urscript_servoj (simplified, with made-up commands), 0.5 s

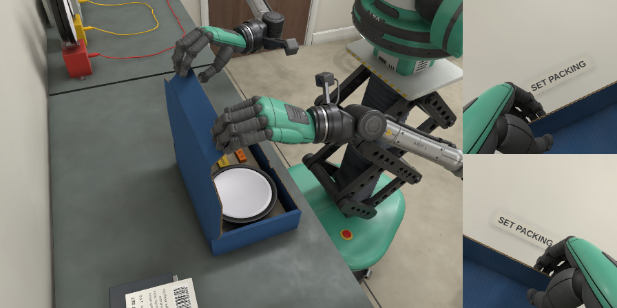R joints 89 26 -90 104 -12 -68 103, 626 57 279, 79 26 -56, 58 -2 81, 24, tips 15 27 124, 21 65 125, 4 66 126, -12 64 121, -28 67 109. L joints 27 51 -12 113 26 -24 39, 631 250 280, 77 -30 -56, -58 2 -81, 23, tips 15 -28 124, 20 -66 125, 4 -66 125, -13 -66 121, -27 -66 109. Torso joints 240. Base. Camera 797 648 687, -28 -64 -72, -92 40 1
right: servoj([1.5507, 0.4454, -1.5754, 1.8125, -0.2056, -1.1788, 1.7936])
right: rq_move(192)
right: set_thumb([0.015, 0.027, 0.124])
right: set_index([0.021, 0.065, 0.125])
right: set_middle([0.004, 0.066, 0.126])
right: set_ring([-0.012, 0.064, 0.121])
right: set_little([-0.028, 0.067, 0.109])
left: servoj([0.4709, 0.8820, -0.2104, 1.9670, 0.4530, -0.4228, 0.6763])
left: rq_move(193)
left: set_thumb([0.015, -0.028, 0.124])
left: set_index([0.020, -0.066, 0.125])
left: set_middle([0.004, -0.066, 0.125])
left: set_ring([-0.013, -0.066, 0.121])
left: set_little([-0.027, -0.066, 0.109])
set_torso([0.240])
set_base([0.000, 0.000, 0.0000])

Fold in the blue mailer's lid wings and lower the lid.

right: servoj([1.5466, 0.5120, -1.5632, 1.8622, -0.1958, -1.1598, 1.7875])
right: rq_move(143)
right: set_thumb([0.015, 0.017, 0.124])
right: set_index([0.021, 0.077, 0.125])
right: set_middle([0.004, 0.077, 0.126])
right: set_ring([-0.013, 0.077, 0.122])
right: set_little([-0.028, 0.079, 0.109])
left: servoj([0.4590, 0.9517, -0.1987, 1.9509, 0.5211, -0.3875, 0.6801])
left: rq_move(141)
left: set_thumb([0.015, -0.017, 0.124])
left: set_index([0.021, -0.077, 0.125])
left: set_middle([0.004, -0.077, 0.125])
left: set_ring([-0.013, -0.078, 0.122])
left: set_little([-0.027, -0.079, 0.109])
set_base([0.000, 0.000, 0.0002])
